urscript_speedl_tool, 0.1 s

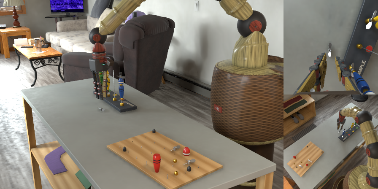R -205 542 1669, 1 100 -1, 69 -1 73, 24. Base. Camera 628, -1 31 95, 100 3 0

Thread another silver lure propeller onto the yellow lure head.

speedl(in_tool([0.030, -0.010, 0.081, 0.02, -0.01, -0.14]), a=5)
rq_move(209)
set_base([0.000, 0.000, 0.00])
